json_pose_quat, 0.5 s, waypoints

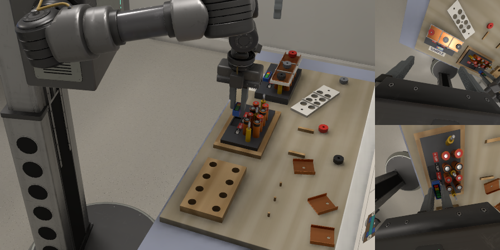R 464 -16 118, 0 -1 -100, 98 -17 0, 17. L 546 272 276, 0 0 -100, 0 -100 0, 110. Base. Camera 526 -1225 949, -13 79 -60, 99 16 -1
{"right": {"position": [0.464, -0.016, 0.118], "rotation": [0.004, 0.766, 0.643, -0.004], "gripper": 0.017}, "left": {"position": [0.546, 0.272, 0.276], "rotation": [0.000, 1.000, 0.000, 0.000], "gripper": 0.110}, "base": [0.000, 0.000, 0.000]}

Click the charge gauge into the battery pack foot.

{"right": {"position": [0.457, 0.012, 0.071], "rotation": [0.000, 0.779, 0.627, -0.002], "gripper": 0.007}, "left": {"position": [0.547, 0.271, 0.277]}}
